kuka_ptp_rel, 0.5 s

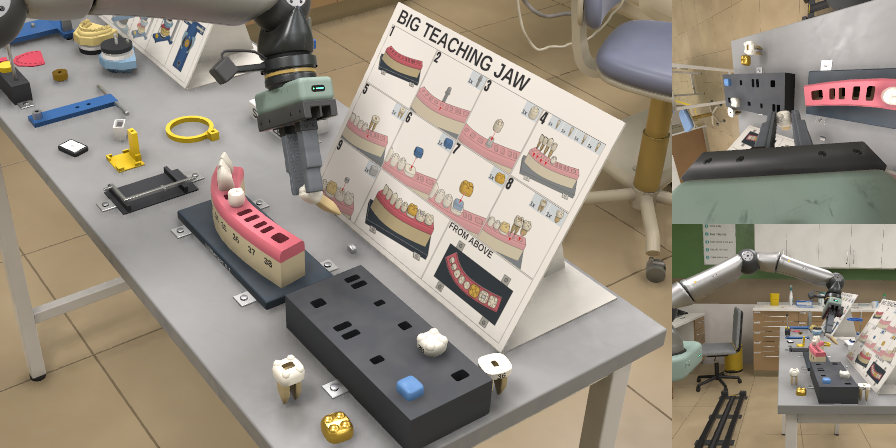R joints -23 56 -30 57 -7 84 1, 666 -6 149, -18 -53 -83, -10 85 -52, 21. Torso joints 535. Camera 112 -910 809, 46 69 -56, 83 -55 0

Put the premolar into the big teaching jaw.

PTP_REL {A1 -2.94, A2 0.75, A3 3.13, A4 -2.36, A5 -5.85, A6 6.75, A7 -15.38}
GRIP(10.5)
